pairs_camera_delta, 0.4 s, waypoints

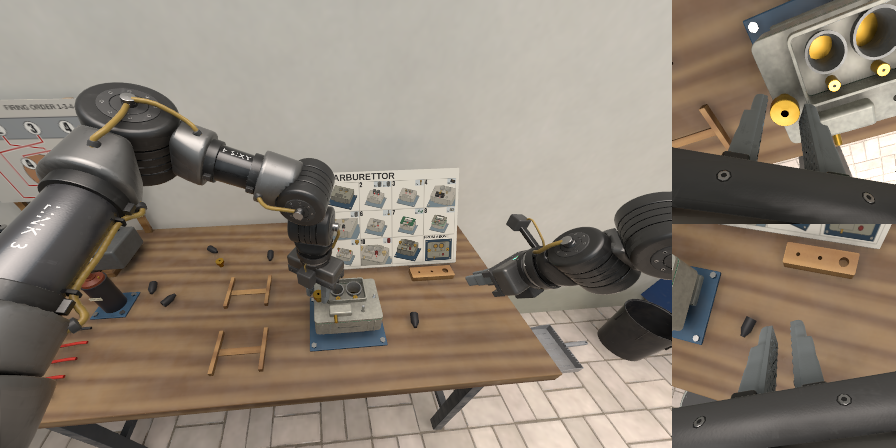R 304 117 550, -28 32 91, 87 -31 38, 14. L -42 161 588, 0 77 63, 88 30 -37, 30. Base. Camera 1475, 0 -77 -63

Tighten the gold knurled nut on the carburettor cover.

R: position x=+0 y=+0 z=+0 | L: position x=+1 y=+0 z=+0 rotation rx=+0.0 ry=-41.3 rz=-33.8 | base forward=+0 left=+0 turn_left=+0.0
